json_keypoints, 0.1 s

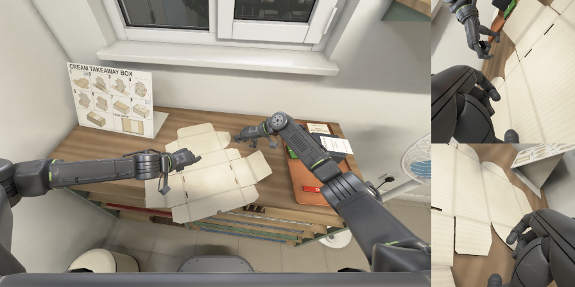R 586 -127 813, 4 11 -99, 31 94 12, 27, tips 13 12 91, 13 67 91, 6 37 62, -8 34 55, -18 33 50. L 463 101 847, 34 1 -94, -46 87 -16, 26, tips 13 -12 91, 13 -66 92, 5 -36 62, -8 -33 55, -18 -33 50. Base. Head 0 52. Camera 130 0 1403, 62 0 -78, 0 -100 0
{"right": {"points": [582.0, -140.1, 932.4, 579.2, -149.0, 810.5, 593.7, -104.9, 815.9], "thumb": [12.8, 12.3, 91.0], "index": [13.1, 66.5, 91.4], "middle": [5.5, 36.8, 62.5], "ring": [-8.3, 34.2, 55.1], "little": [-18.0, 33.0, 50.1]}, "left": {"points": [421.6, 100.1, 960.0, 452.0, 121.0, 843.5, 473.1, 80.7, 850.9], "thumb": [13.4, -12.5, 90.5], "index": [13.1, -65.9, 91.7], "middle": [5.0, -36.4, 62.2], "ring": [-8.3, -33.4, 55.3], "little": [-18.0, -32.8, 49.8]}, "base": [0.0, 0.0, 0.000], "head": [-0.001, 0.899]}

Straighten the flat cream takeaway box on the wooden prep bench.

{"right": {"points": [580.3, -127.9, 935.3, 578.1, -135.9, 813.4, 591.0, -91.4, 819.2], "thumb": [12.6, 12.7, 90.9], "index": [12.8, 66.6, 91.3], "middle": [5.5, 36.9, 62.9], "little": [-17.9, 33.1, 50.0]}, "left": {"points": [459.0, 138.8, 973.7, 471.3, 152.5, 852.9, 498.9, 115.9, 860.5], "thumb": [13.0, -12.0, 90.4], "index": [12.9, -66.1, 91.3], "middle": [5.0, -36.4, 62.3], "ring": [-8.4, -33.5, 55.4], "little": [-17.8, -32.8, 49.9]}, "base": [0.1, -0.1, 0.000]}
